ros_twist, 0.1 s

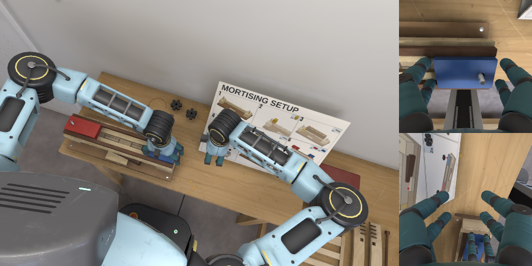R 404 -161 931, 0 0 -100, -99 -17 0, 45, tips 19 -31 131, 19 31 131, -19 31 131, -19 -31 131. L 354 -2 900, -1 -1 -100, 1 -100 1, 99, tips 19 57 131, 19 -57 131, -19 -57 131, -19 57 131. Base. Camera 124 -131 1757, 37 4 -93, 30 -95 8

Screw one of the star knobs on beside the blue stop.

right_twist: {linear: {x: 0.000, y: 0.000, z: 0.000}, angular: {x: 0.00, y: 0.00, z: 0.00}}
right_gripper: {position: 0.046}
right_thumb: {thumb_x: 0.000, thumb_y: 0.000, thumb_z: 0.000}
right_index: {index_x: 0.000, index_y: 0.000, index_z: 0.000}
right_middle: {middle_x: 0.000, middle_y: 0.000, middle_z: 0.000}
right_ring: {ring_x: 0.000, ring_y: 0.000, ring_z: 0.000}
left_twist: {linear: {x: 0.014, y: 0.021, z: 0.055}, angular: {x: 0.05, y: 0.01, z: 0.26}}
left_gripper: {position: 0.098}
left_thumb: {thumb_x: 0.000, thumb_y: 0.000, thumb_z: 0.000}
left_index: {index_x: 0.000, index_y: 0.000, index_z: 0.000}
left_middle: {middle_x: 0.000, middle_y: 0.000, middle_z: 0.000}
left_ring: {ring_x: 0.000, ring_y: 0.000, ring_z: 0.000}
cmd_vel: {linear: {x: 0.000, y: 0.000}, angular: {z: 0.00}}
